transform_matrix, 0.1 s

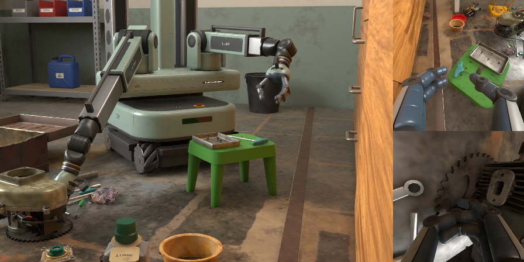R 555 -646 11, 31 -46 -83, 59 -60 55, 0, tips 0 18 118, 12 5 144, -12 -17 97. L 608 122 342, 42 -60 -68, -82 -57 0, 40, tips 0 29 145, 12 -28 147, -12 -28 147. Camera 1989 -900 585, -87 45 -21, 46 89 0
right matrix: 0.749 0.586 0.309 0.555 0.657 -0.600 -0.457 -0.646 -0.082 0.545 -0.834 0.011; gripper: 0.000; thumb: 0.000 0.018 0.118; index: 0.012 0.005 0.144; middle: -0.012 -0.017 0.097
left matrix: 0.388 -0.819 0.423 0.608 -0.558 -0.574 -0.599 0.122 0.733 -0.003 -0.680 0.342; gripper: 0.040; thumb: 0.000 0.029 0.145; index: 0.012 -0.028 0.147; middle: -0.012 -0.028 0.147

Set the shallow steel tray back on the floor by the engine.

right matrix: 0.733 0.572 0.368 0.536 0.679 -0.648 -0.346 -0.660 0.040 0.503 -0.863 0.006; thumb: 0.000 0.028 0.105; index: 0.012 -0.006 0.140; middle: -0.012 -0.022 0.098
left matrix: 0.390 -0.818 0.424 0.608 -0.557 -0.576 -0.598 0.122 0.733 -0.003 -0.680 0.341; middle: -0.012 -0.028 0.146
